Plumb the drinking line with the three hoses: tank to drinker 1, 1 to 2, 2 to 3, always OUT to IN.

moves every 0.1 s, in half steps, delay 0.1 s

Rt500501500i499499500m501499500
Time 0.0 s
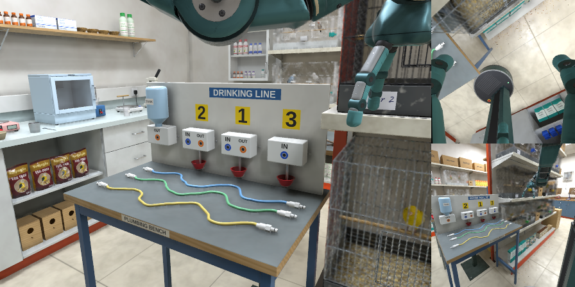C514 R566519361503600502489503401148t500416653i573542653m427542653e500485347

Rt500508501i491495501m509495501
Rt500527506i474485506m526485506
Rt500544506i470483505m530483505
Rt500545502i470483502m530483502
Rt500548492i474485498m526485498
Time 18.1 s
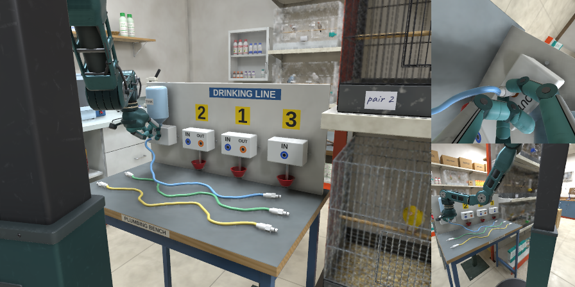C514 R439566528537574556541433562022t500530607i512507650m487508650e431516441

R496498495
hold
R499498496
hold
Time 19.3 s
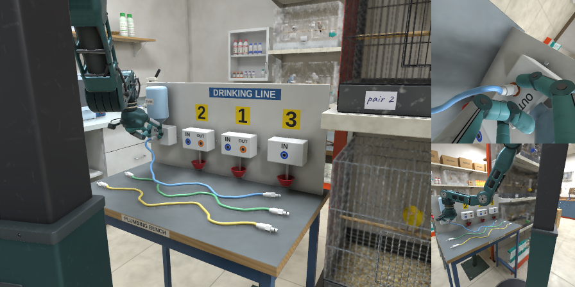C514 R438566527536574557540433562043t500530607i526515651m474515651e431517440

R500500500i497498501
hold
hold
hold
R497484480502508499500
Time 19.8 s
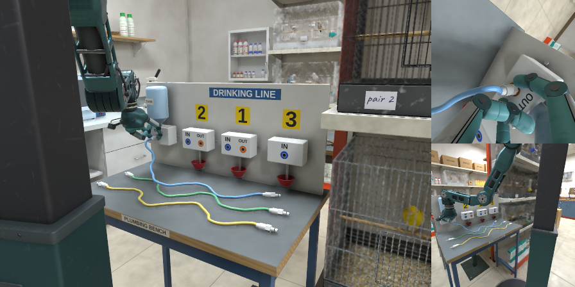C514 R438566527537574557540433562038t500530607i522513652m478513652e431517440

R499470456502516499500
R514474429500522500500
R534484413500526500500
R552498410502526499500
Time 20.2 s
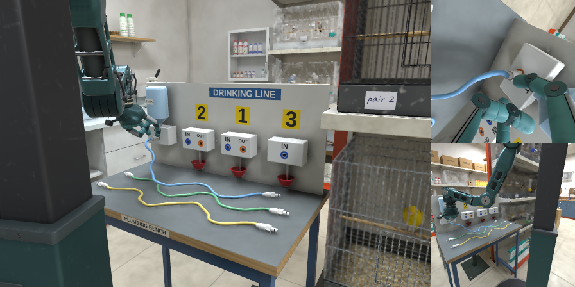C514 R439561518542573553546432557038t500530607i522513652m478513652e431520433

R565508416501526497500
R572516424499526498500
R578522433498524501500
R582524440500524500500
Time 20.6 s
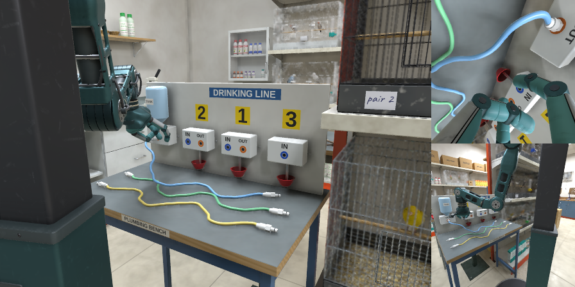C514 R453562499552573544556432547037t500530607i522513652m478513652e435526418

R584526443499526498500
R587526447499526498500
R588528448500524500500
R588528450500524500500
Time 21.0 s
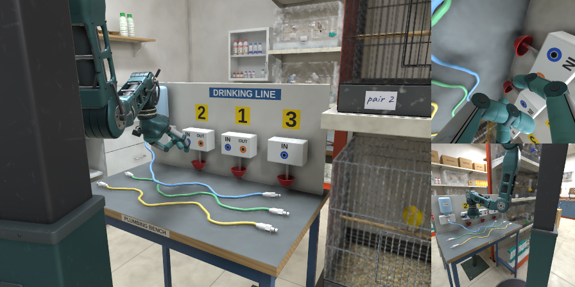C514 R472568486559573534564432536037t500530607i522513652m478513652e438528409

R589528452499524498500
R592526453499524498500
R592524453500524500500
R592524455500526500500
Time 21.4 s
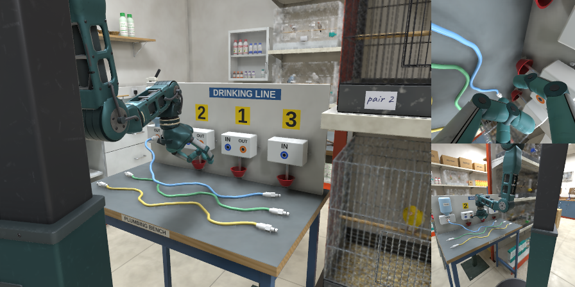C514 R491574475564573522569432524037t500530607i522513652m478513652e440528406

R593524457499524498500
R594524459499524498500
R594524461500524500500
R596528465500526500500
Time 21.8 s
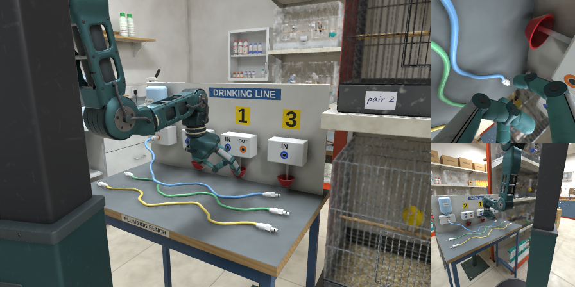C514 R512579465567573510572432511037t500530607i522513652m478513652e445527409

R591530470499528498500
R568528481499526498500
R538522494500520500500
R515512499500510500500
